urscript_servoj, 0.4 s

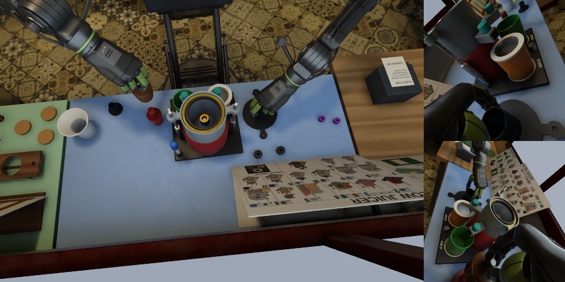R joints 121 65 -107 125 108 -56 0, 383 -163 1007, -1 0 -100, 52 85 -1, 5, tips 15 37 124, 24 57 125, 6 56 125, -10 43 56, -22 42 51. L joints 90 66 -107 114 97 -40 -22, 418 198 831, -1 0 -100, -44 90 0, 45, tips 15 -16 124, 24 -76 126, 6 -76 125, -10 -42 56, -22 -41 51. Torso joints 353. Base. Camera 722 1 1513, -29 2 -96, 13 99 -2
servoj([2.1181, 1.1339, -1.8631, 2.1816, 1.8810, -0.9723, -0.0058]) # right
rq_move(242) # right
set_thumb([0.015, 0.037, 0.124]) # right
set_index([0.024, 0.057, 0.125]) # right
set_middle([0.006, 0.056, 0.125]) # right
set_ring([-0.010, 0.043, 0.056]) # right
set_little([-0.022, 0.042, 0.051]) # right
servoj([1.5729, 1.1486, -1.8626, 1.9967, 1.6920, -0.6939, -0.3909]) # left
rq_move(136) # left
set_thumb([0.015, -0.016, 0.124]) # left
set_index([0.024, -0.076, 0.126]) # left
set_middle([0.006, -0.076, 0.125]) # left
set_ring([-0.010, -0.042, 0.056]) # left
set_little([-0.022, -0.041, 0.051]) # left
set_torso([0.353])
set_base([0.000, 0.000, 0.0000])

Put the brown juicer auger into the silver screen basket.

servoj([2.1823, 0.8232, -1.7931, 1.9734, 1.9066, -0.9960, 0.2272]) # right
rq_move(255) # right
set_thumb([0.017, 0.050, 0.120]) # right
set_index([0.022, 0.050, 0.123]) # right
set_middle([0.006, 0.051, 0.123]) # right
servoj([1.5745, 1.1507, -1.8620, 1.9991, 1.6923, -0.6946, -0.3904]) # left
rq_move(175) # left
set_thumb([0.016, -0.035, 0.121]) # left
set_index([0.023, -0.067, 0.124]) # left
set_middle([0.006, -0.067, 0.123]) # left
set_little([-0.021, -0.041, 0.052]) # left
set_base([0.000, 0.000, 0.0001])
